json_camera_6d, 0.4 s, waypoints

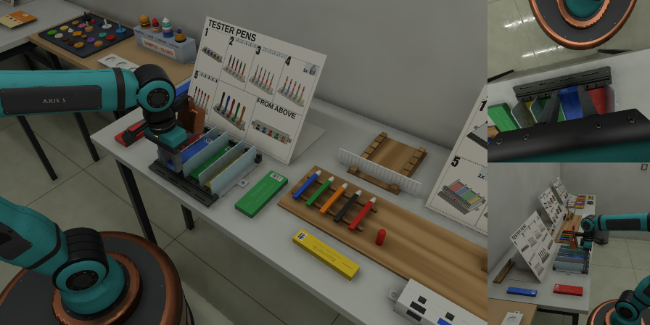R -181 2 991, 7 73 68, -76 -40 51, 33. Base. Camera 734, -5 -73 -68
{"arm": {"position": [-0.181, 0.002, 0.991], "rotation": [-0.642, 0.555, -0.529, -0.764, -0.402, 0.505], "gripper": 0.033}, "base": [0.000, 0.000, 0.000]}

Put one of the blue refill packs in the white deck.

{"arm": {"position": [-0.179, 0.023, 1.010], "rotation": [-0.641, 0.556, -0.529, -0.765, -0.410, 0.496], "gripper": 0.023}, "base": [0.000, 0.000, 0.000]}
